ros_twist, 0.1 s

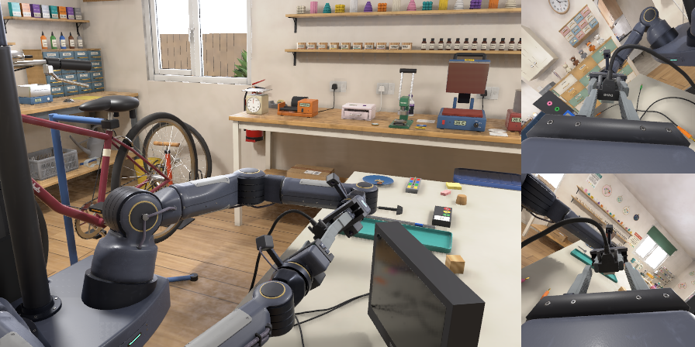R 477 308 962, -1 99 13, 73 -8 68, 61. L 481 344 964, -9 -100 -4, -73 9 -68, 39. Camera 750 -471 1358, -45 84 -29, 88 47 0

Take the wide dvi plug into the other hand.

right_twist: {linear: {x: -0.003, y: 0.023, z: 0.003}, angular: {x: 0.00, y: 0.00, z: 0.00}}
right_gripper: {position: 0.061}
left_twist: {linear: {x: 0.000, y: 0.000, z: 0.000}, angular: {x: 0.00, y: 0.00, z: 0.00}}
left_gripper: {position: 0.001}
